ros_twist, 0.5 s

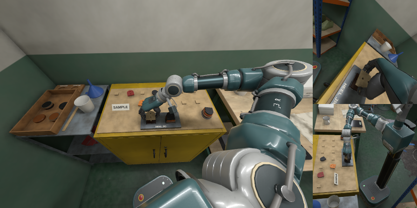R 404 -148 82, 0 0 -100, 40 92 0, 46, tips 15 17 125, 23 77 125, 7 78 125, -10 42 56, -22 42 51. Base. Head -27 51. Camera 120 -39 560, 56 -28 -78, -45 -89 0

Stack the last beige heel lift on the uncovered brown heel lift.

twist: {linear: {x: 0.001, y: -0.001, z: -0.019}, angular: {x: -0.01, y: 0.01, z: -0.02}}
gripper: {position: 0.031}
thumb: {thumb_x: 0.000, thumb_y: 0.000, thumb_z: 0.000}
index: {index_x: 0.000, index_y: 0.000, index_z: 0.000}
middle: {middle_x: 0.000, middle_y: 0.000, middle_z: 0.000}
ring: {ring_x: 0.000, ring_y: 0.000, ring_z: 0.000}
little: {little_x: 0.000, little_y: 0.000, little_z: 0.000}
cmd_vel: {linear: {x: 0.000, y: 0.000}, angular: {z: 0.000}}
head: {pan: 0.00, tilt: 0.00}
